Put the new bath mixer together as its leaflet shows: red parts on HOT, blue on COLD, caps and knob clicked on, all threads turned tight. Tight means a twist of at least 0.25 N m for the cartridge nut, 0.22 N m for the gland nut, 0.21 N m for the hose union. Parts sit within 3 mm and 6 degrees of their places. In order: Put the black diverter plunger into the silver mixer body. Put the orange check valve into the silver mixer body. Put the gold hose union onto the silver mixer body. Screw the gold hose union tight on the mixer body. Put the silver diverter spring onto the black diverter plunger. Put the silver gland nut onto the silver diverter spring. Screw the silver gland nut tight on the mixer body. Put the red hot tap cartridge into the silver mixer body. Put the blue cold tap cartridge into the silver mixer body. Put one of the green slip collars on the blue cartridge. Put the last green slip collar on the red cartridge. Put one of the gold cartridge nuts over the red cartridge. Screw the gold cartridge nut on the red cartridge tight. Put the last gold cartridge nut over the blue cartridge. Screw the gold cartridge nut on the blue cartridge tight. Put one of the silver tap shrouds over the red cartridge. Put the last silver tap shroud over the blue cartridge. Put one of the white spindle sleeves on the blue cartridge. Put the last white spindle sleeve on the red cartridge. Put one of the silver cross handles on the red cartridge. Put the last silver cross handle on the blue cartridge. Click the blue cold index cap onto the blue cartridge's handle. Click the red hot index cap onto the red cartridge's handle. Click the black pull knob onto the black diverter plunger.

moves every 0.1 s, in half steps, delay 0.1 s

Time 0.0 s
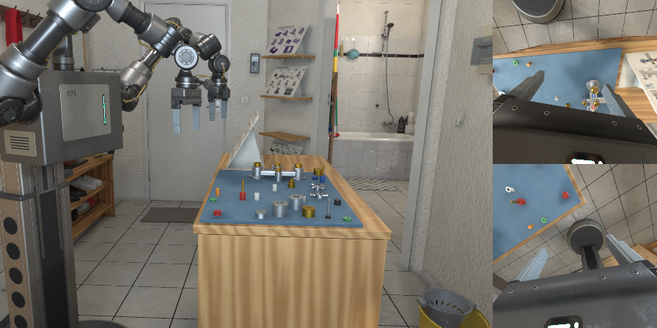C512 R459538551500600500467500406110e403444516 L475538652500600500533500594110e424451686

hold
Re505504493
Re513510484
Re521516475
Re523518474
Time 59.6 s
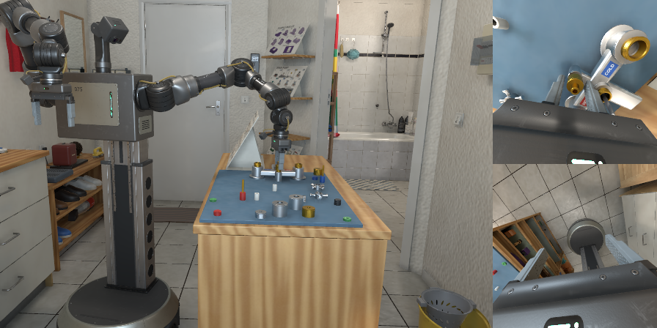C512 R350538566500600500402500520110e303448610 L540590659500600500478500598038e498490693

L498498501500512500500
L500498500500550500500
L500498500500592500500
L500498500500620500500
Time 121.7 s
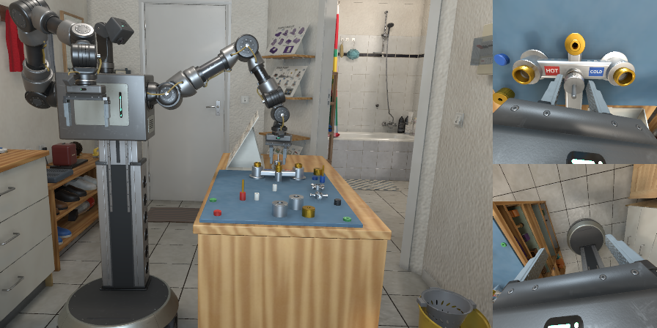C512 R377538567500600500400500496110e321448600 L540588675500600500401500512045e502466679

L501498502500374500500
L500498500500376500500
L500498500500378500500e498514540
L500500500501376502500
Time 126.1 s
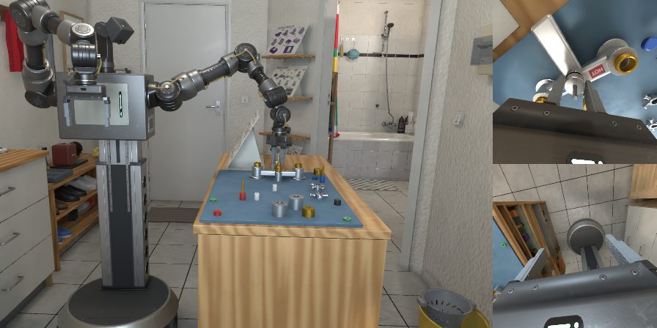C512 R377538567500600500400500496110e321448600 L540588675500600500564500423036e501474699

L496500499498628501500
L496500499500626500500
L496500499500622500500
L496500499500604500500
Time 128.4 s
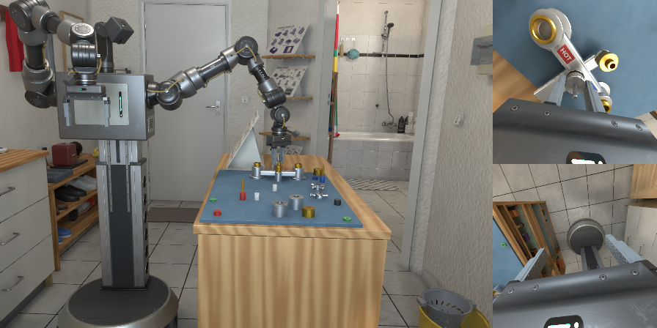C512 R377538567500600500400500496110e321448600 L540588675500600500423500436035e501468686

L498500499500546500500
L498500499498544501500
L499500498498532501500
hold
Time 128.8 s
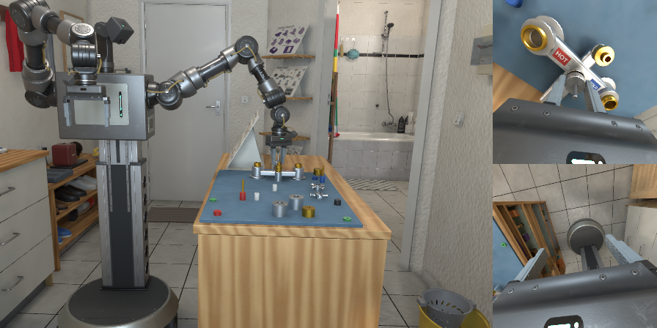C512 R377538567500600500400500496110e321448600 L540588676500600500411500455036e502467684

L498498499500506500500
hold
hold
L498498499500510500500
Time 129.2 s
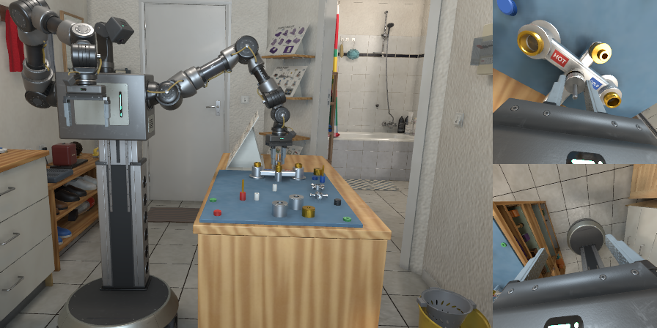C512 R377538567500600500400500496110e321448600 L540588675500600500408500461035e502467684

L498498499500518500500
L498498499500524500500
L498498499500524500500
hold
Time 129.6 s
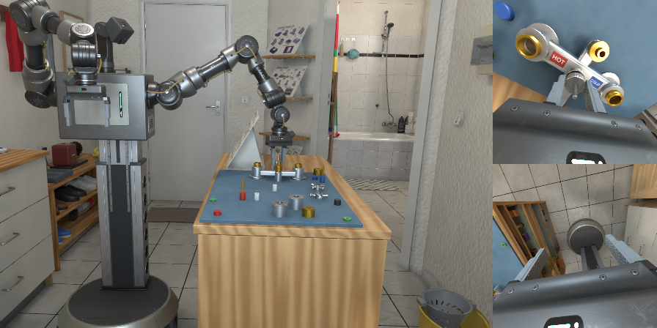C512 R377538567500600500400500496110e321448600 L540588675500600500405500469036e502466683

hold
hold
L498500499498502501511
hold
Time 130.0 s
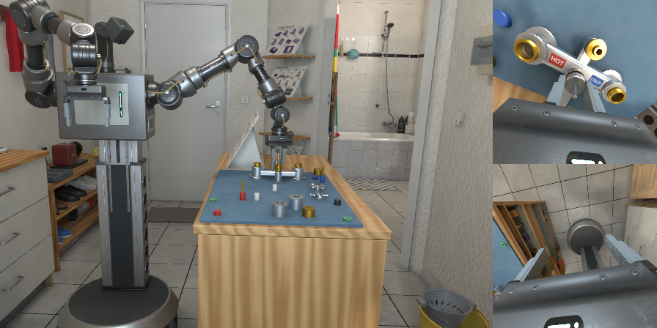C512 R377538567500600500400500496110e321448600 L540588675500600500403500475035e502466682

hold
L500498500
L500496500
L500484500
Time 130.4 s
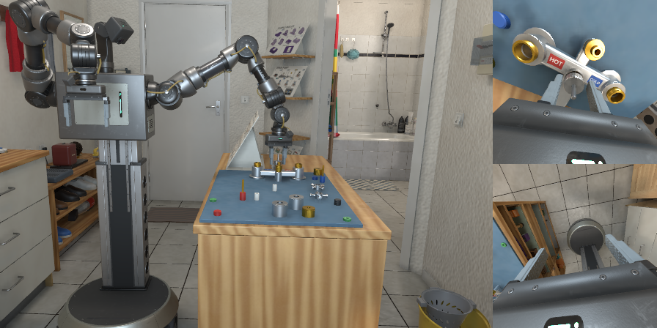C512 R376538567500600500400500497110e321448600 L540588675500600499403500476046e502466683

L499468498500500500484
L497450489
L493442471
L485454436
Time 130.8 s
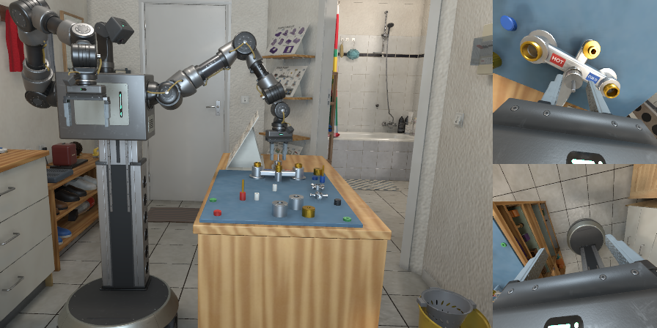C512 R377538567500600500400500496110e321448600 L540582674500600499403500476038e499463682

L478472406
L472488387
L468494382
L465494383
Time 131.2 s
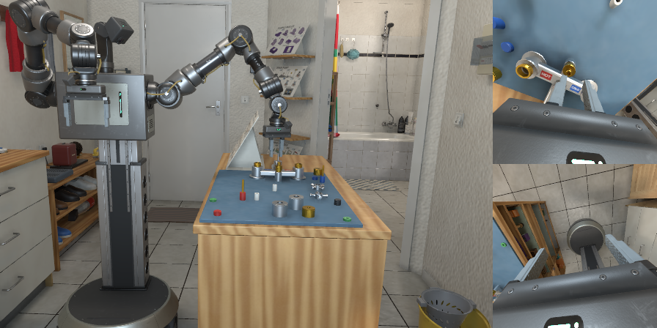C512 R377538567500600500400500496110e321448600 L536577657500600500403500476030e497458676

L463494384
L459492387500500500500
L457494387
L454494389
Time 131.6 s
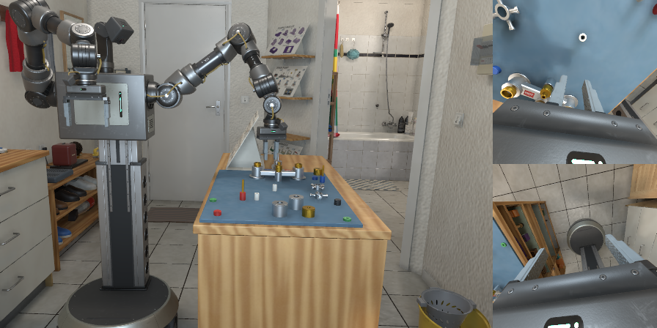C512 R376538567500600500400500496110e321448600 L528575635500600500403500476030e498457666

L452494389
L448494390
L446494391
L442494392
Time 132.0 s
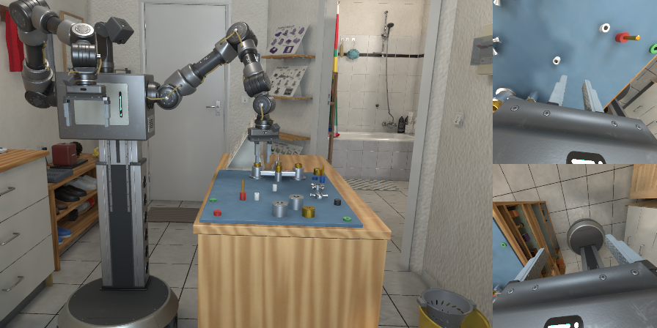C512 R377538567500600500400500496110e321448600 L519575614500600500403500476030e498458655

L441494397
L441494403
L447498416
L457508436
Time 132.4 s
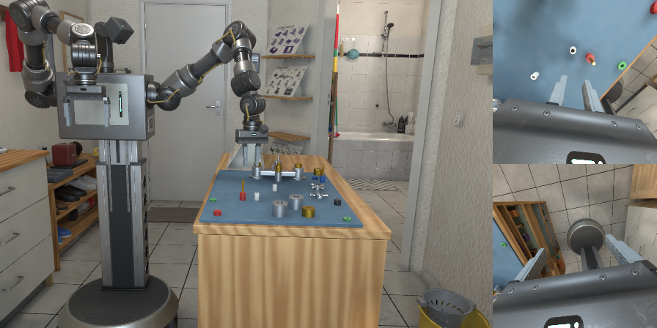C512 R377538567500600500400500496110e321448600 L508574595500600500403500476030e495459641

L470520455
L484522476
L495518489
hold
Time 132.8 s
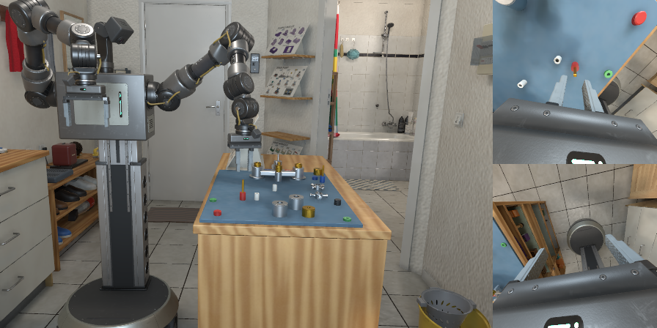C512 R376538567500600500400500496110e321448600 L503577587500600500403500476030e494462632

hold
L498500501
hold
hold
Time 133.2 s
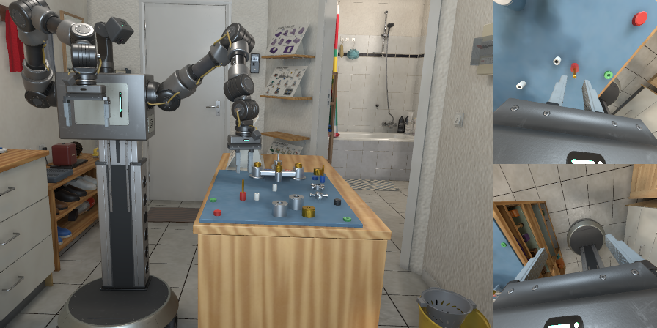C512 R376538567500600500400500496110e321448600 L503578587500600500403500476030e494462632

hold
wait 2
L499514502
L499534502
L499558504e511536476
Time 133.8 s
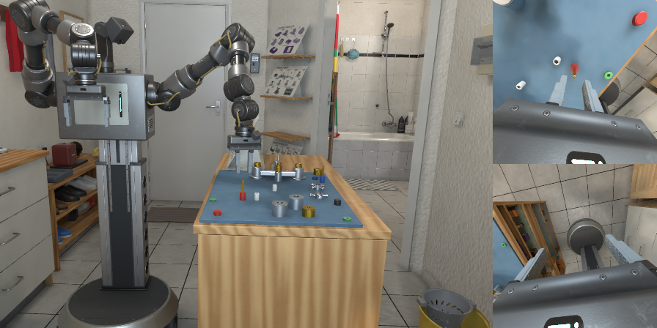C512 R376538567500600500400500496110e321448600 L503578587500600500403500476030e494463631

L501570502
L500568500
L499552498
L500534500
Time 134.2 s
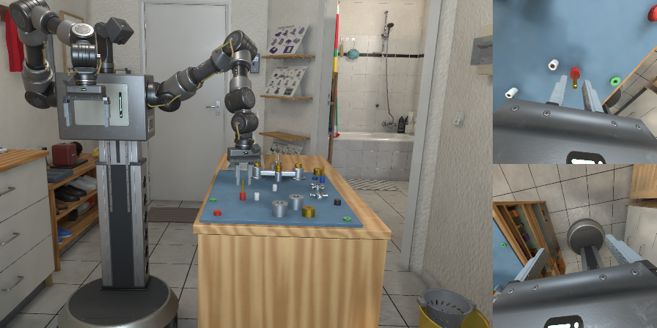C512 R377538567500600500400500496110e321448600 L503590587500600500403500476030e497470627

L499518502
L498508501
hold
hold
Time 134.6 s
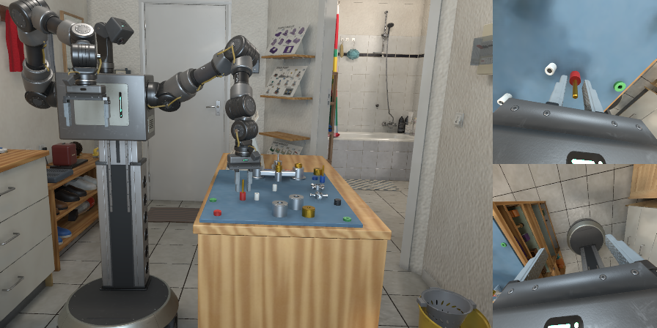C512 R377538567500600500400500496110e321448600 L503595587500600500403500476030e498474625

L500498500500500500470
hold
hold
L498500501
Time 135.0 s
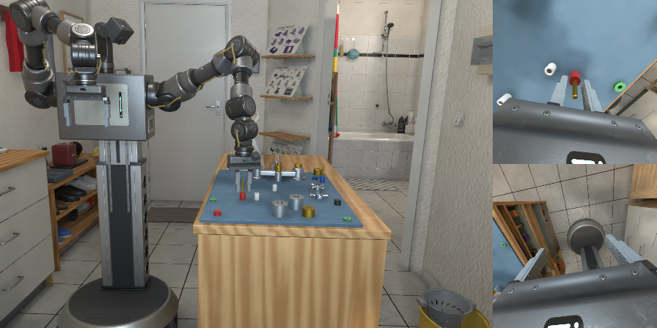C512 R377538567500600500400500496110e321448600 L503595587500600500403500476021e498474625

hold
hold
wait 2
L501486502
L506470505
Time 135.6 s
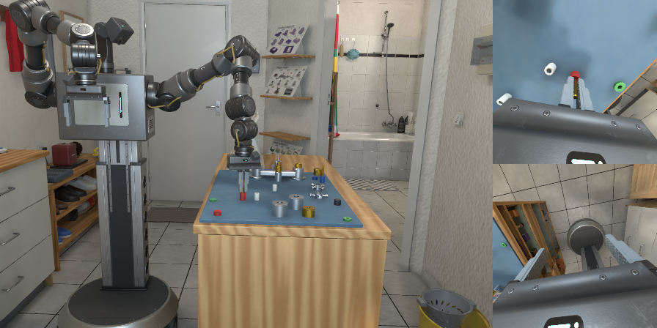C512 R377538567500600500400500496110e321448600 L502595587500600500403500476007e498474625

L518456518500496500500
L534452536500492500500
L556460560500488500500
L574470580500486500500
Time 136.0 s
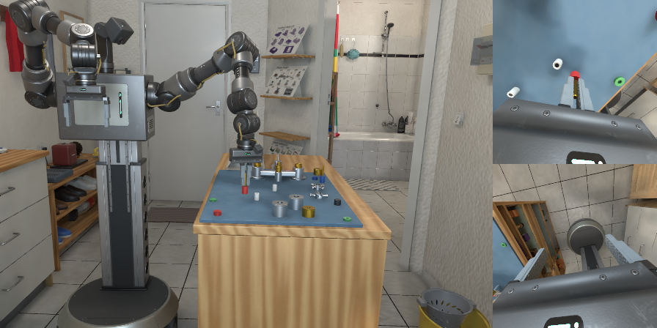C512 R376538567500600500400500496110e321448600 L504590589500600500403500474007e498470631

L585478593502484499500e518486578
L585478595502484499500e512484574
L580478597502484499500e506486567
L578478598500484500500e503488566
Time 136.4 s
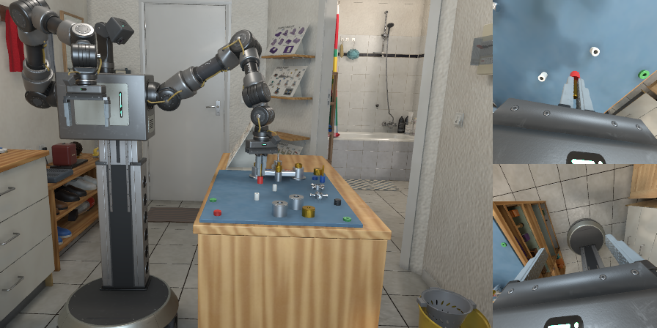C512 R377538567500600500400500496110e321448600 L518584604499600500406499465007e502466646

L574478599500482500500
L574478601500482500500
L571480604502482499500
L572478606502484499500
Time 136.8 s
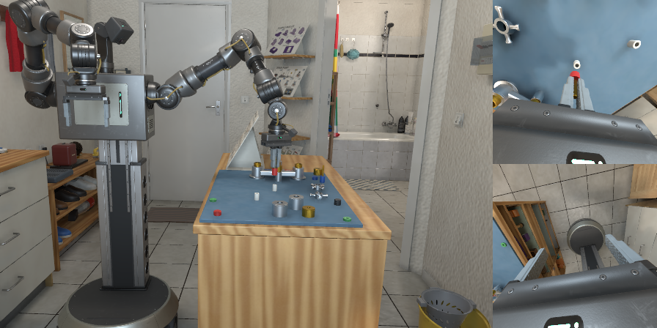C512 R376538567500600500400500497110e321448600 L535579624499600499411499454007e502464658

L568478607502484499500
L564478608500484500500
L561478611501482498500
L558478608499482498500
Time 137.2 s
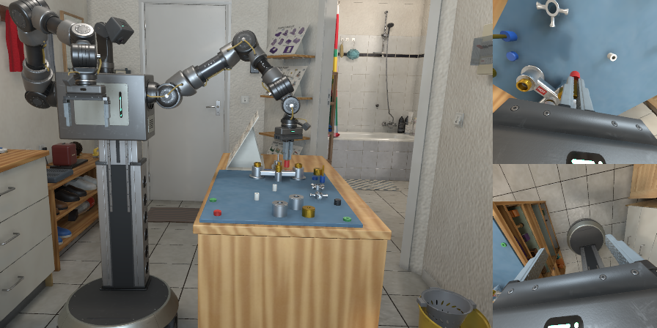C512 R377538567500600500400500496110e321448600 L548575645499600500417499445007e502464668

L554480601502484499500
L546484589500488500500
L534494571502490499500
L525504555502492499500
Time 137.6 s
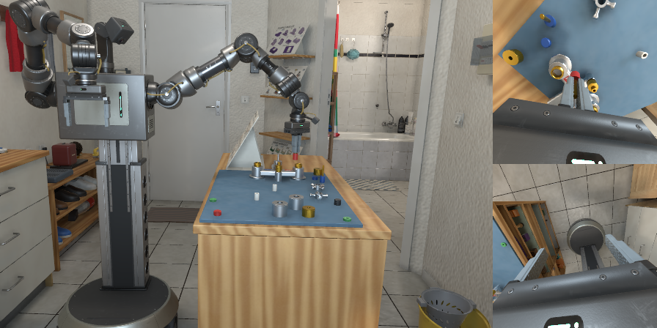C512 R377538567500600500400500496110e321448600 L558572664499600500423499436007e503466675

L515514537502494499500
L508520520
L502518508
L501512502
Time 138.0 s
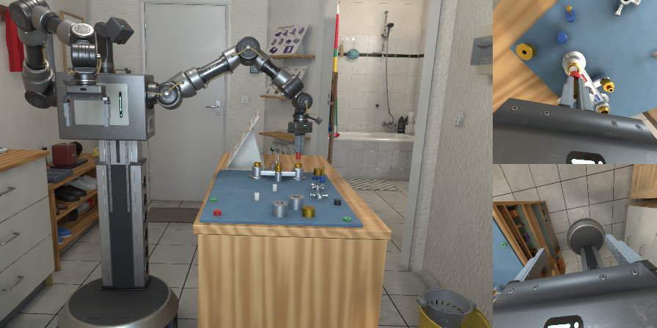C512 R377538567500600500400500496110e321448600 L562574672499600500426500433007e504469678

L501506502
hold
hold
hold
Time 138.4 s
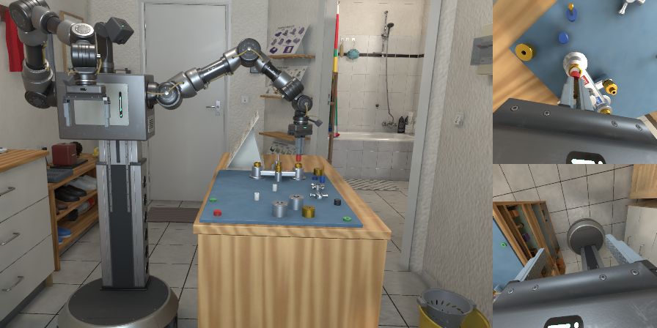C512 R377538567500600500400500496110e321448600 L563576672500600500426500433007e505470678

hold
L499502498
L499504496
L501508496
L501510498
L500512500
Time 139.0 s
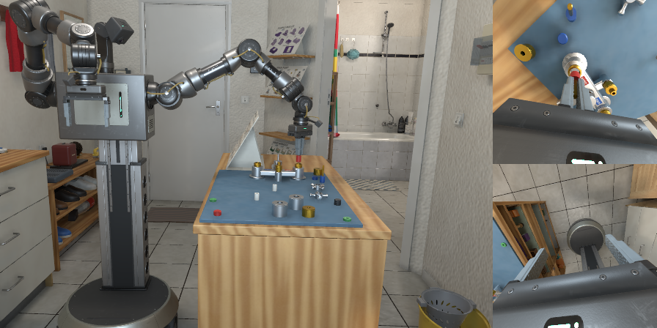C512 R377538567500600500400500496110e321448600 L563577672500600500426500433007e505471678

L498512501
L498512501
L500512500
L500512500
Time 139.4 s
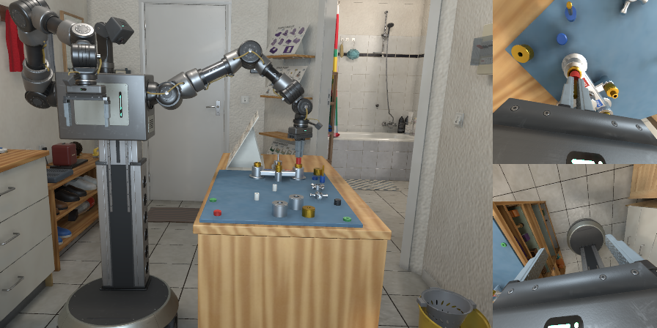C512 R377538567500600500400500496110e321448600 L563579672500600500426500433007e506472678

L500512500
L498512501
L498512501
L498512501
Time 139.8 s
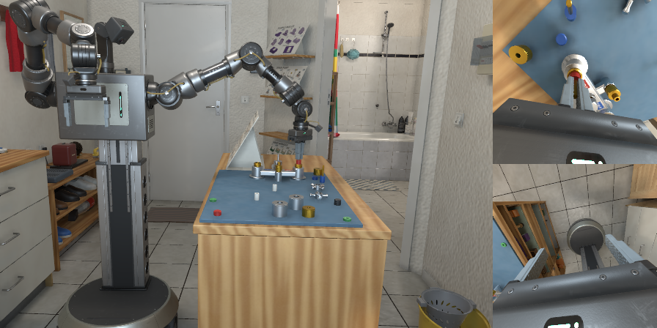C512 R377538567500600500400500496110e321448600 L563581672500600500426500433007e507474678

L500512500
L500510500
hold
L500504500
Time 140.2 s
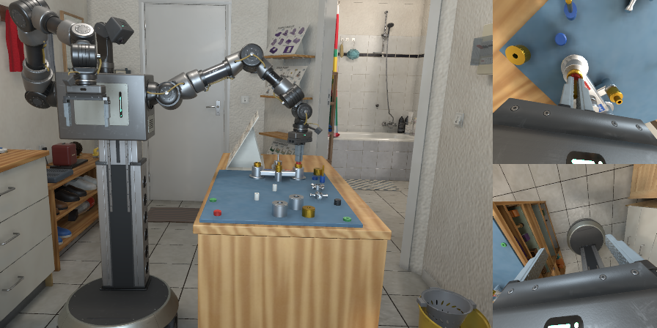C512 R376538567500600500400500496110e321448600 L563584672500600500426500433007e508475678

hold
hold
L500500500
hold
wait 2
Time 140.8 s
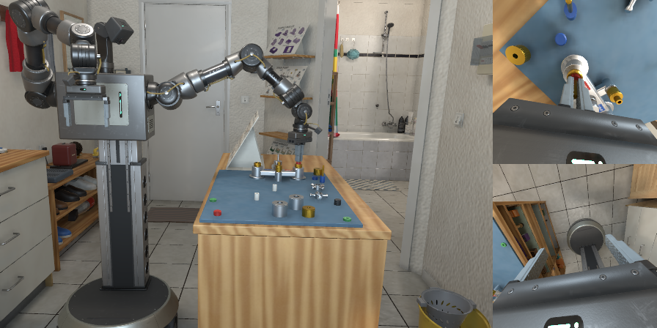C512 R376538567500600500400500496110e321448600 L563584672500600500426500433007e507475678

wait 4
L500500500500500500511
hold
hold
hold
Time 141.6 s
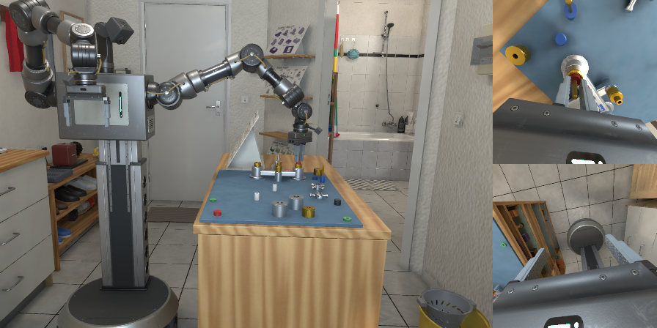C512 R377538567500600500400500496110e321448600 L563584672500600500426500433018e508475678

L498498501
L498490501
L500478500
L500458500
L501438498500500500512
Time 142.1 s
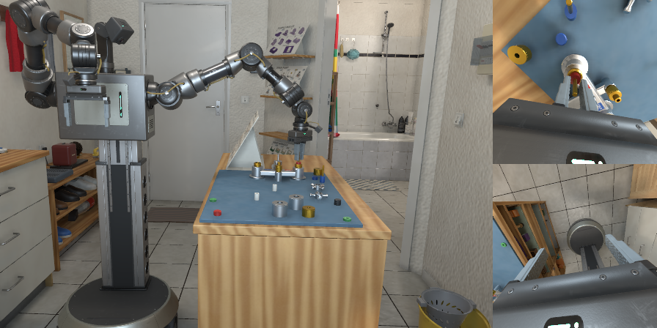C512 R377538567500600500400500496110e321448600 L563581672500600500426500433018e507474678

L517432488
L541438475
L567468461
L585502451
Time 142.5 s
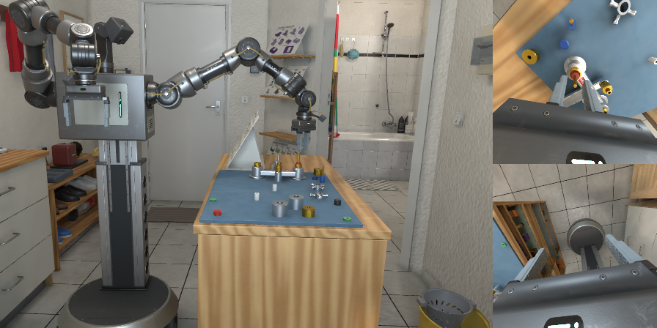C512 R376538567500600500400500496110e321448600 L567569669500600500426500433030e505470675

L589528448
L584532452
L562532464
L539534478
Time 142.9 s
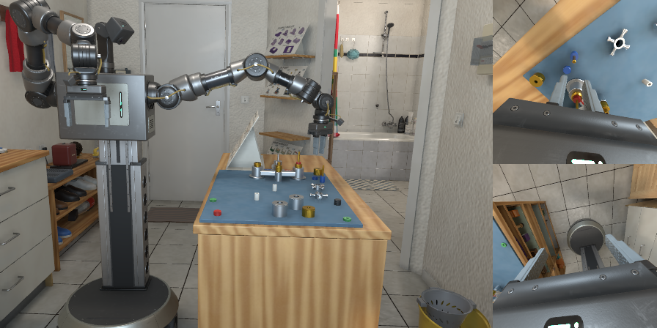C512 R377538567500600500400500496110e321448600 L582573660499600500426499433030e512485664

L520530490
L509522495
L503512497
hold
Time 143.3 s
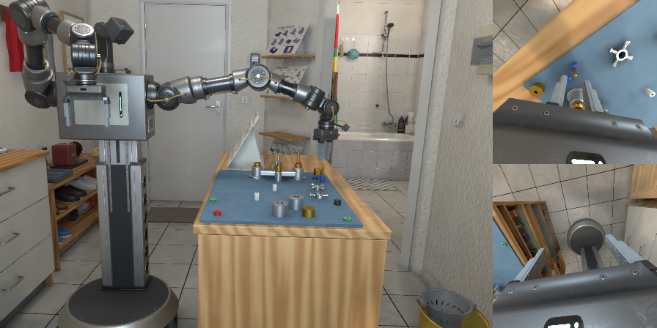C512 R377538567500600500400500496110e321448600 L587578657499600500426500433030e515496660

L500500500
hold
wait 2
L498514501
L498532499
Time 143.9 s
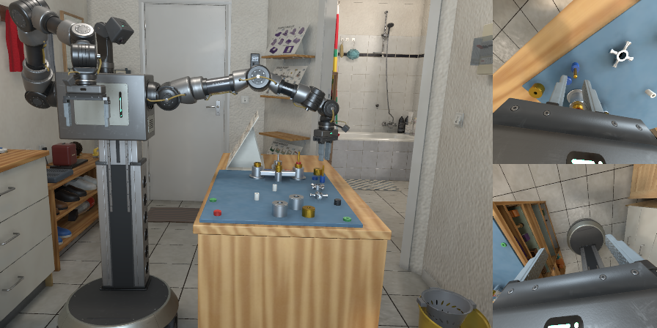C512 R377538567500600500400500496110e321448600 L587579657500600500426500433030e516496660

L498554499
L500566500
L499564502
L500552500
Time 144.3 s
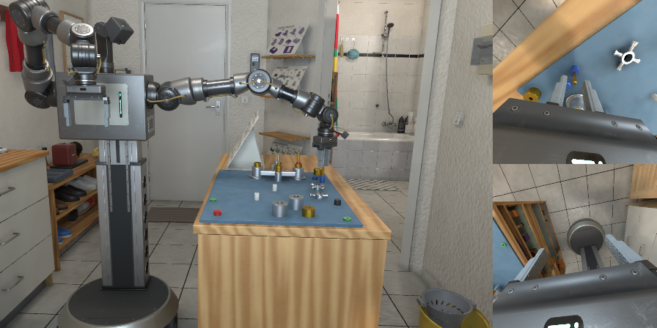C512 R376538567500600500400500496110e321448600 L587587657499600500426500433030e517501660

L500532500
L498518501
L499506498
hold
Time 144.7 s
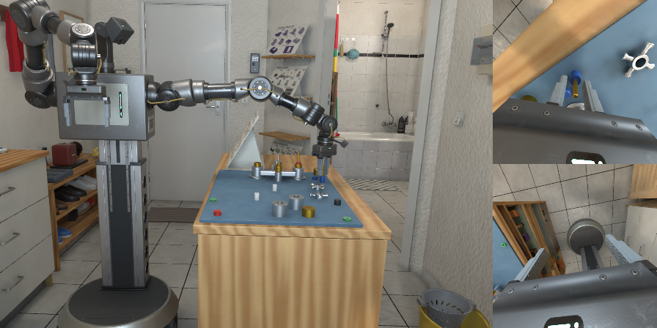C512 R377538567500600500400500496110e321448600 L587595657499600500426500433030e517507660

L500500500
L500500500500500500470
hold
hold
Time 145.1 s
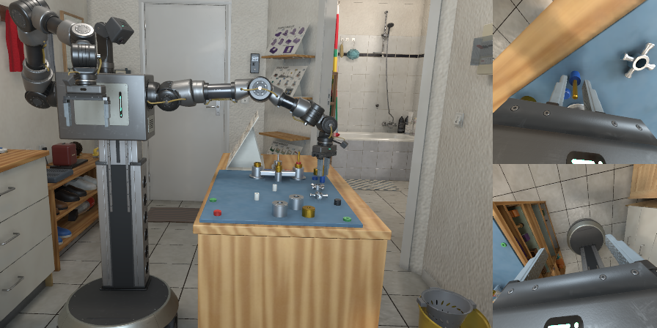C512 R377538567500600500400500496110e321448600 L587595657499600500426500433030e517507660

hold
hold
hold
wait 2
L498484501
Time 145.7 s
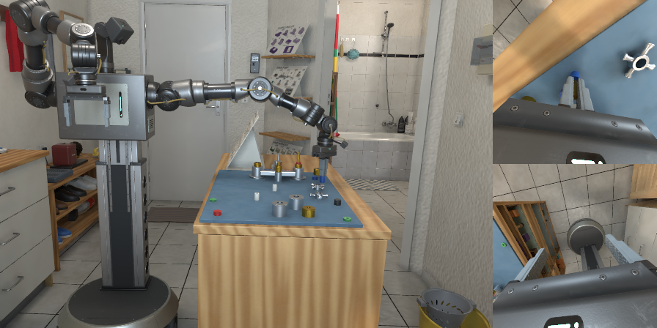C512 R377538567500600500400500496110e321448600 L587595657499600500426500433007e517507660

L494470500
L480450498
L460440498
L431434500
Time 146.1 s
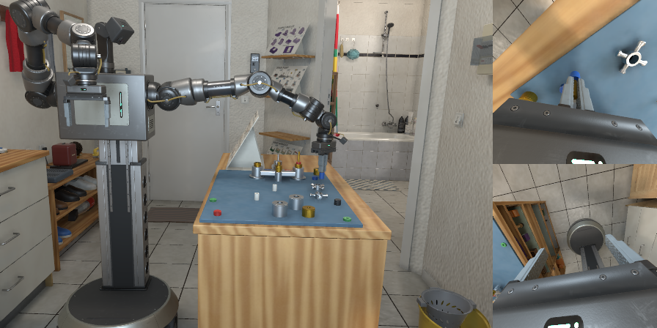C512 R377538567500600500400500496110e321448600 L585590657500600500426500433007e517502661

L409438503
L395444507
L390446510
L387454513
